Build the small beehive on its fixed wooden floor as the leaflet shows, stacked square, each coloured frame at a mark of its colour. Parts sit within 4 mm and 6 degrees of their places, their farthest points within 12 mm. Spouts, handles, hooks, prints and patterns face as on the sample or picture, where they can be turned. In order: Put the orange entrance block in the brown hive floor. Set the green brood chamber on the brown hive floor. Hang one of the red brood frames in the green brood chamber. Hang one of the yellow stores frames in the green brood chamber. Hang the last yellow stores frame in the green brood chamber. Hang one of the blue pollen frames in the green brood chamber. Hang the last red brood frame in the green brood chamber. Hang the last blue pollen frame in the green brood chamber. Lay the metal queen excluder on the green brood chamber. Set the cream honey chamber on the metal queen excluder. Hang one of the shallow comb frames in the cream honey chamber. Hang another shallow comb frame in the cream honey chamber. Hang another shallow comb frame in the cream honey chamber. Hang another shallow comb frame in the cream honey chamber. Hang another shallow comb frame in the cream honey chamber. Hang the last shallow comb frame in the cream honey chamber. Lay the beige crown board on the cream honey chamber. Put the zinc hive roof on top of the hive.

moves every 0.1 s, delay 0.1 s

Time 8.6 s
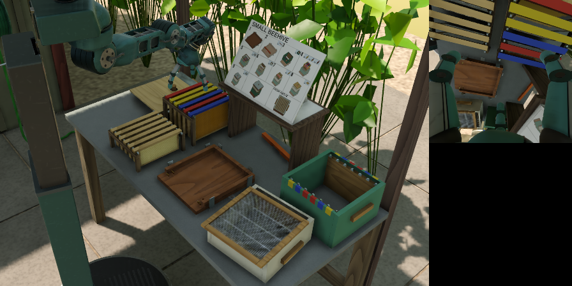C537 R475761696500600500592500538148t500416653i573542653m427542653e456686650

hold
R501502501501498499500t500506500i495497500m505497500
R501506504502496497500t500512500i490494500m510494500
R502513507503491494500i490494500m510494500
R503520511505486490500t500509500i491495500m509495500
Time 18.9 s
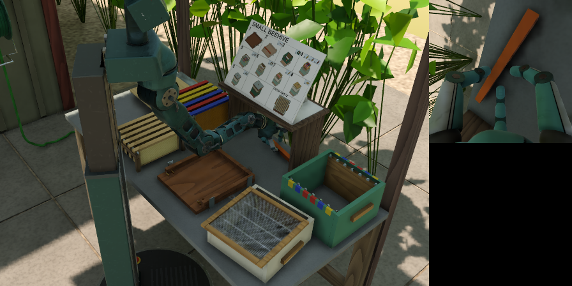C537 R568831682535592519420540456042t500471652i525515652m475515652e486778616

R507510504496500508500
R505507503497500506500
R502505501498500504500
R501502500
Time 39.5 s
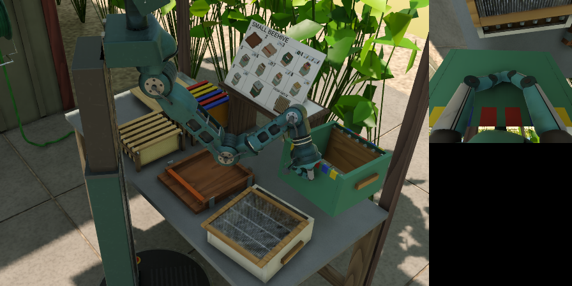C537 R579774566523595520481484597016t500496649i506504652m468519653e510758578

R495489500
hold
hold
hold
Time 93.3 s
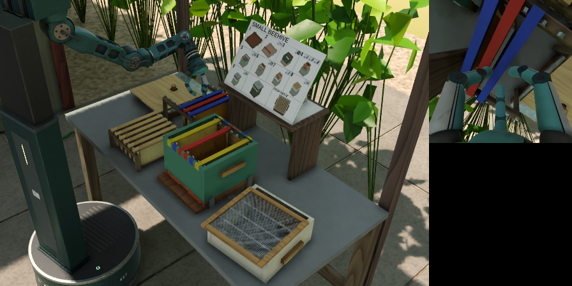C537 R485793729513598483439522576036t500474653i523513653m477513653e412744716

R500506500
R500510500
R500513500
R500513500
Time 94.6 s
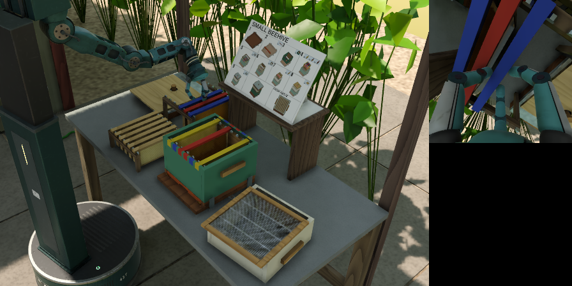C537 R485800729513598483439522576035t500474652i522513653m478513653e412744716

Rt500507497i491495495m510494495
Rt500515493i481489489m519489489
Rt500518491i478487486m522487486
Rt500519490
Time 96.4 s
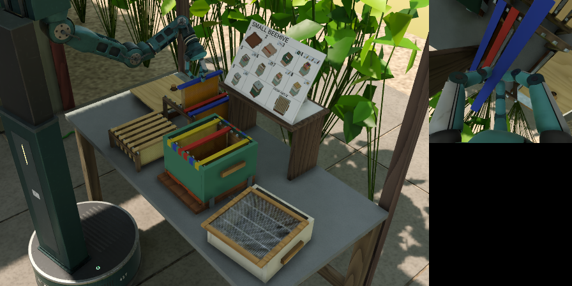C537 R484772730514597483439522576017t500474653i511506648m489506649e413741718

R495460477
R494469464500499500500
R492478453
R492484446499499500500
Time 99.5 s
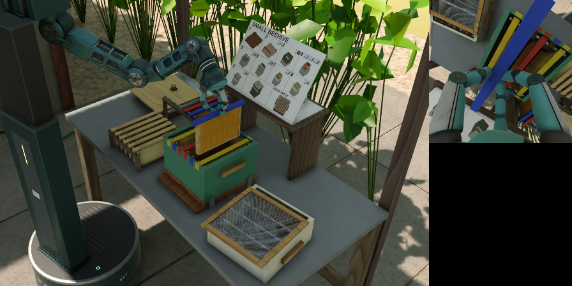C537 R503750627514598483439522576017t500474653i511506648m489506648e429732662

hold
R500503500t500520491i488493492m512493492
R500507500t500517492i491495494m509495494
R500517500t500516494i493496496m507496496
R500526500t500514494i495497497m505497497
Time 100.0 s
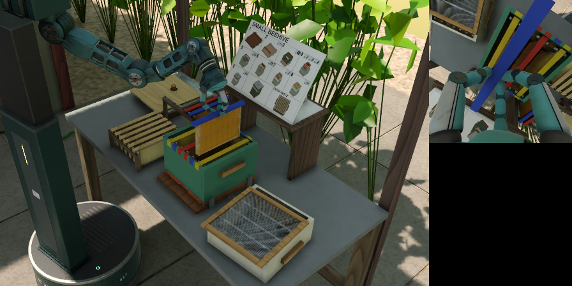C537 R503751627514598483439522576017t500474653i511506648m489506648e428733662

R500537500t500514495i496498498m504498498
R500544500500499499500t500513495i497498498m503498498
R499548500
R499547500t500512496i498499499m502499499
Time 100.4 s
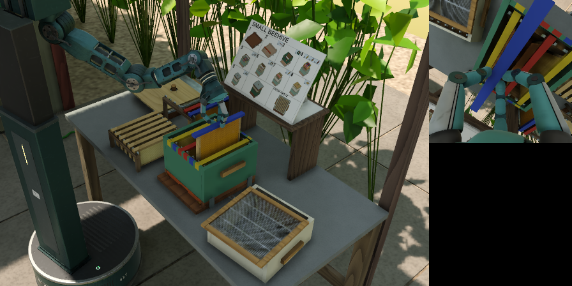C537 R503765627514597483439522576018t500473653i511506648m489506649e425739663

R499542500
R500535500
R500526500
R499518500
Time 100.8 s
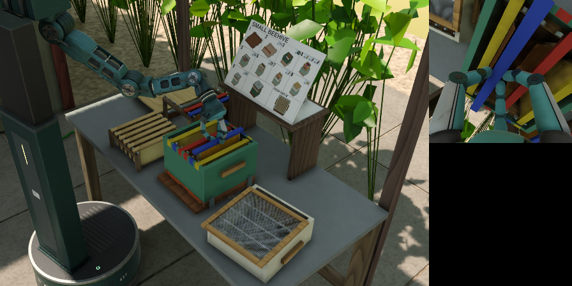C537 R503783626515597483439522576018t500473653i511507649m489506649e421745664

R499512500
R500508500
R500505501
R500502500t500511496i498499499m502499499
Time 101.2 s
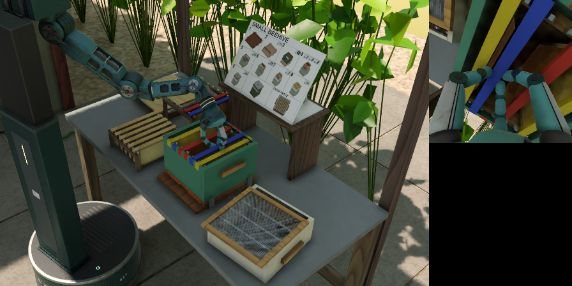C537 R503790626515597483439522576018t500473653i511507649m489506649e420746664

Rt500509496i501501500m499501500
R500498499t500504498i507504502m493504502
Rt500501499i511506503m489506503
Ri511506504m489506504
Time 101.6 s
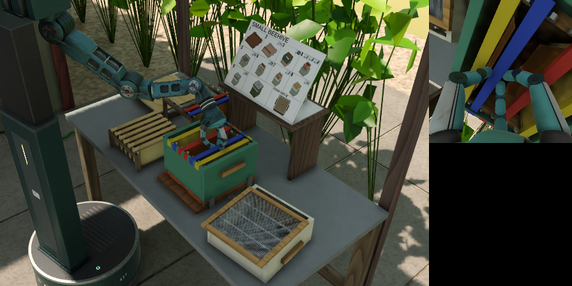C537 R503790626515597483439523576021t500474653i513507649m487507649e420746664

Ri509505503m491505503
Rt500499500i504502501m497502501
Ri501500500
Ri499499500
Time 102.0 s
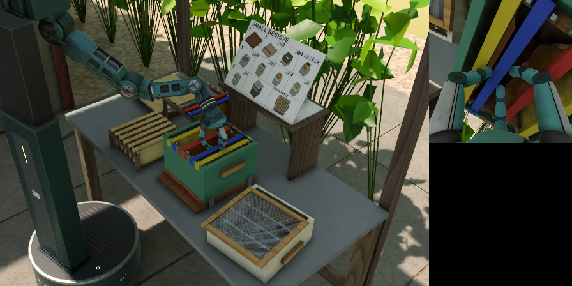C537 R503790626515597483439523576038t500474652i524514653m476514653e420746664

Rt500501500m501499500
R500498501
R500493501
R499487506
R497483515
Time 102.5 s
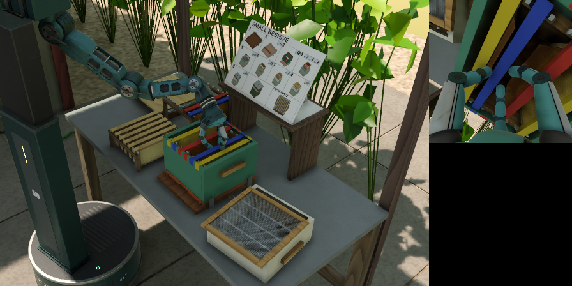C537 R503788627515597483439523576036t500474653i523513653m477513653e420746664

R495482527
R494484539499501500500
R492488547
R492492553
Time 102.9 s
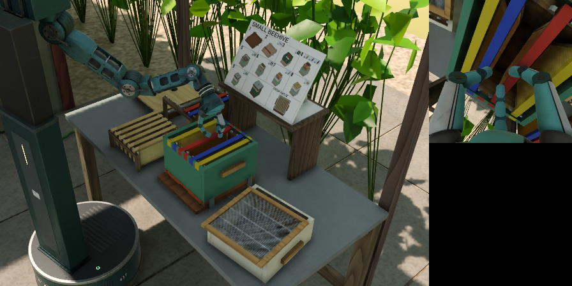C537 R501781639515597482440524576036t500474653i523513653m477513653e419748669

R491496556501501501500
R491498557
R491501556501501501500
R491504556
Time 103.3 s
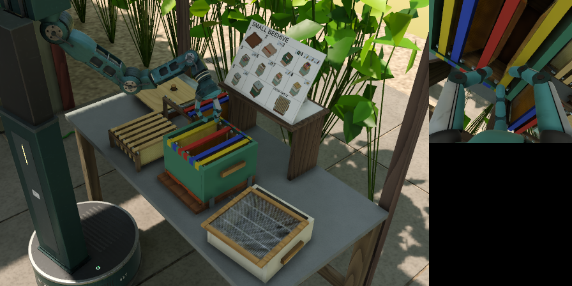C537 R498780662515597482440523577036t500474653i523513653m477513653e417751681

R492506556
R492509556500500501500
R492511555
R493513554
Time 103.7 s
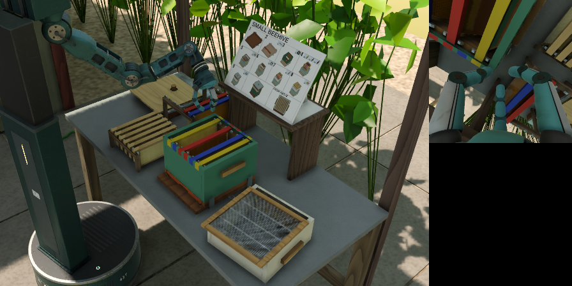C537 R494783685514597482440522577036t500474653i523513653m477513653e415751692

R494514554
R494515555
R495514552
R496513546501499501500
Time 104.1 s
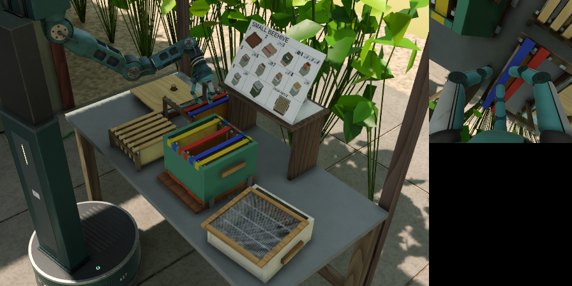C537 R492789708513597482440522577036t500474653i523513653m477513653e414749704

R497510536
R497507525501499500500
R498503514
R499501506
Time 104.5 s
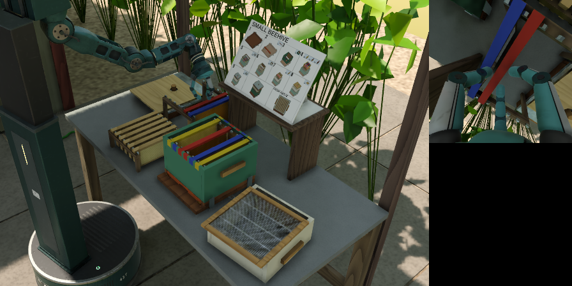C537 R491792721513598483439522577036t500474653i523513653m477513653e415744712

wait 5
R500500499
hold
hold
hold
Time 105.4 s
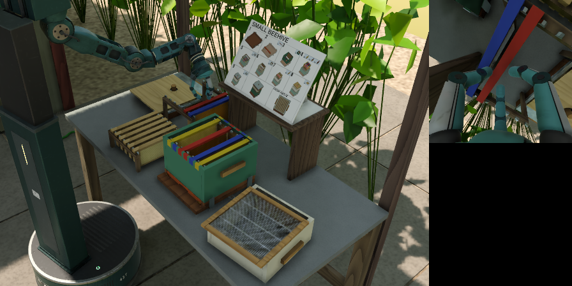C537 R491793722513598483439521577036t500474653i523513653m477513653e415743713

R501503500t500499500m499500500
R501506500
R500510500
R500513500
R499513500
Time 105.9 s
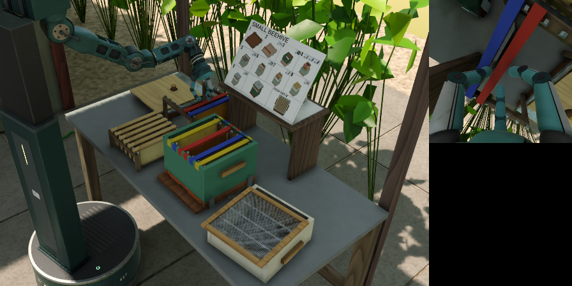C537 R491795722513598483439521577037t500473653i523513653m477513653e415743713

R500511500
R500508500
R500505500
hold
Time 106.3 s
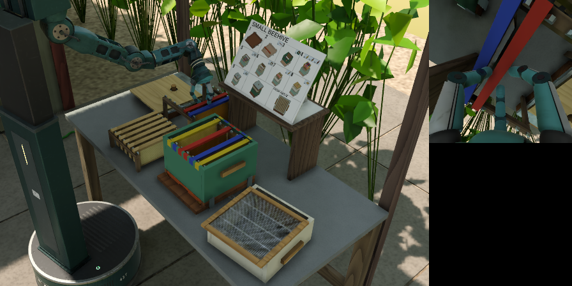C537 R491799722513598483439522577036t500474652i523513653m477513653e415743713

hold
Ri497498500m503498500
Ri495497500m505497500
hold
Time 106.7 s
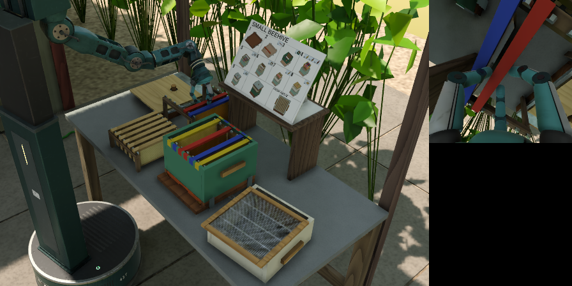C537 R491800722513598483439522577036t500474652i523513653m477513653e415743713

Rt500502499i497498498m503498498
Rt500511496i487493493m513493493
Rt500519492i478487487m522487487
Rt500523490i476486485m524486485
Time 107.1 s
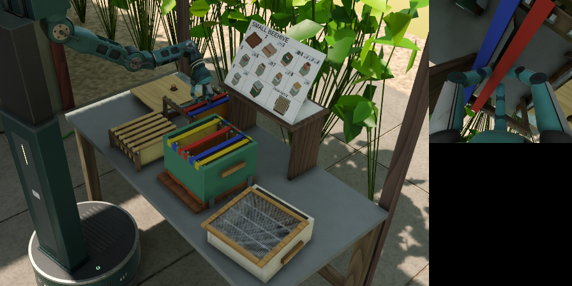C537 R491800722513598483439521577027t500475652i517510651m483510651e415743713

hold
Ri482490488m518490488
hold
hold
R501495500
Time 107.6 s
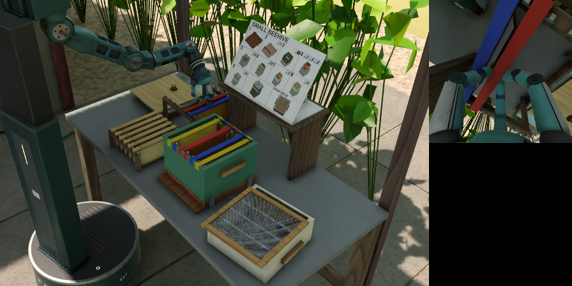C537 R490800722513598483439521577017t500474652i511506649m489506649e415743713

R500491500
R500481501499500499500
R498472501
R497461503
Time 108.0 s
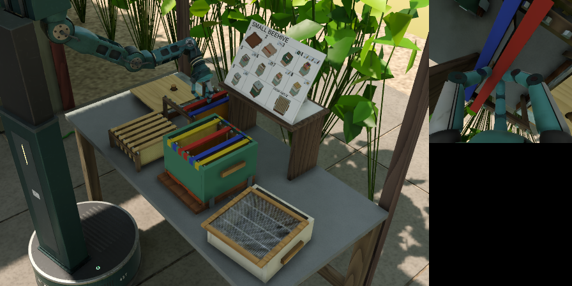C537 R491795722514597482439522576017t500474653i510506648m490506648e415743713

R497453504
R497446504
R496444502
R495447495
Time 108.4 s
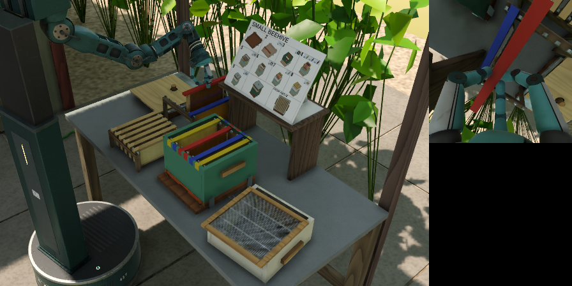C537 R489776723514597483439522576017t500474653i510506648m490506648e415741714

R492453486499499500500
R488463473499498500500
R485472463499497501500
R483480454498497501500
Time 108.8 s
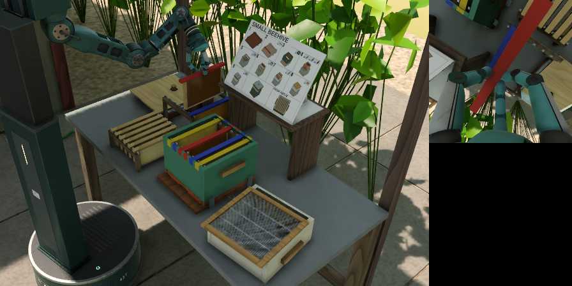C537 R485758716515597482438523575016t500474653i510506648m490506648e417740714

R483483448498497500500
R486486445498497499500
R491487445498497499500
R496488444498498499500
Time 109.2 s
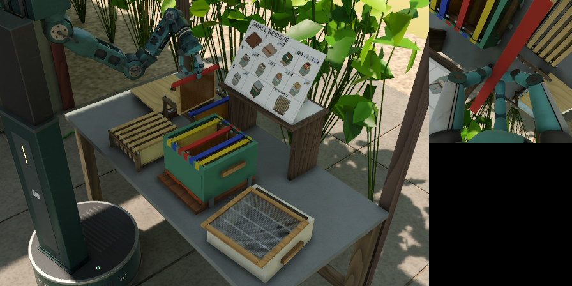C537 R479752695516597481435525572016t500474653i510506648m490506648e416747704

R502489444498499498500
R507492444498500498500
R512494444499501498500
R516495445
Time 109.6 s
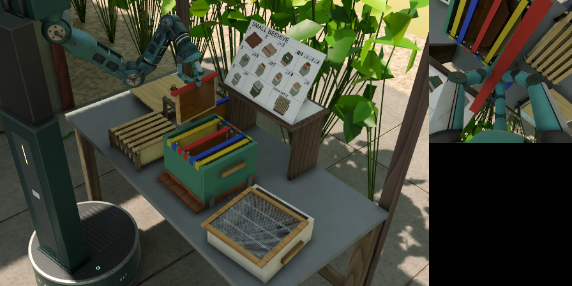C537 R480748672518596479434527570016t500474653i510506648m490506648e418749691

R520497446500502499500
R523500447501503500500
R525502449502504501500
R523504454502504502500
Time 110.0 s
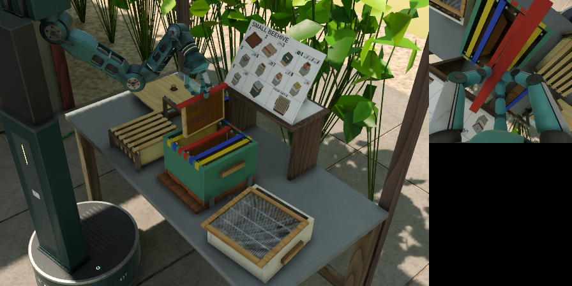C537 R489748649517596480437526573016t500474653i510506648m490506648e422746677

R521504461502503501500
R515503473502502501500
R510501484501502500500
R504500494
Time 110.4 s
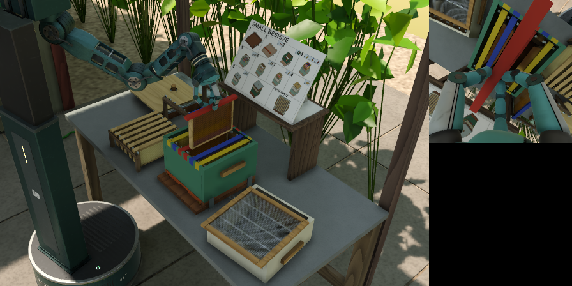C537 R496750634513598483439522576016t500473653i510506648m490506648e426738667

hold
R500499501
hold
Rt500522490i486492490m513492491
R500503500t500518493i490494494m509495495
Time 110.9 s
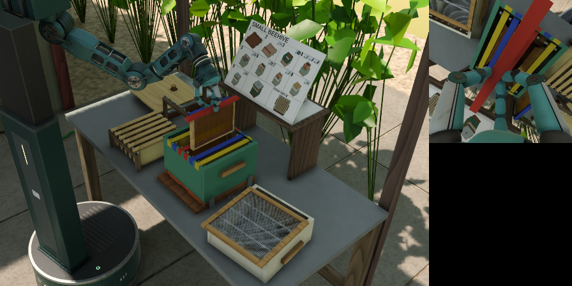C537 R497750633514597482440522576016t500474653i510506648m490506648e426737666

R500508500t500516494i493496496m506496496
R500519500499500500500t500514495i495497497m504498498
R500529500t500513495i497498498m503499498
R500541501t500512496i498499499m501499499
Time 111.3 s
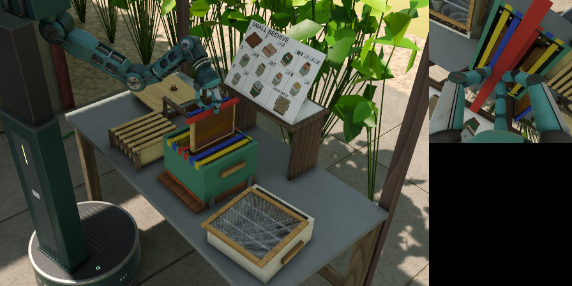C537 R497754633514597482440523576016t500473653i510506649m490506648e425739666

R500548501499500500500t500511496i499499499
R499550500i499500499m500500499
R499546500m501500500
R499539500t500510496m500500501
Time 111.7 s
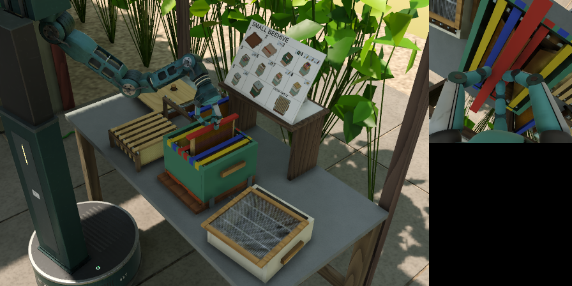C537 R497772633513597481439523576018t500473653i511506649m489506648e419747668

R500530500i499500500
R500520500t500510497
R500513500m500500499
R500507500t500509497
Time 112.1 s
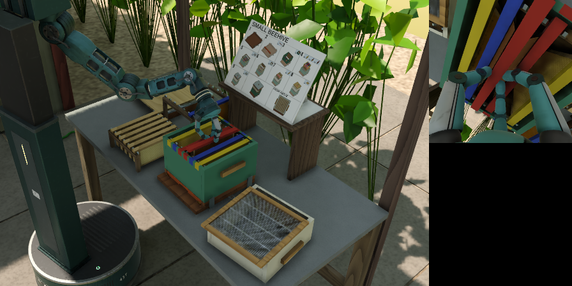C537 R497786633513597481439523576019t500473653i511507649m489507650e416751668

R500504499i500500499m500500499
R500498499t500508498i502501501m498501501
R500492499t500504498i507504502m494504502
R500489500t500502499i509505503m491505503
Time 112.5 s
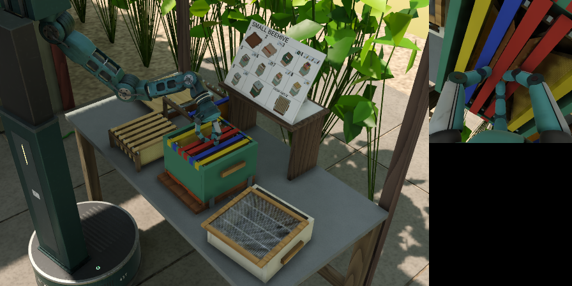C537 R497788633513597481439523576020t500473653i512507649m488507649e415752668

R500490500i509505503m492505503
R499494500m494504502
Rm497502501
Ri501500500m499500500
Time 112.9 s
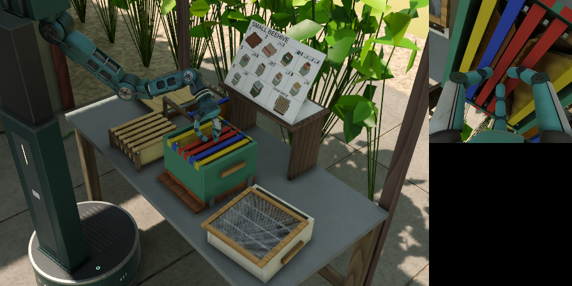C537 R497785633514597481440524576032t500475652i521512653m479512652e416751668

hold
hold
hold
hold
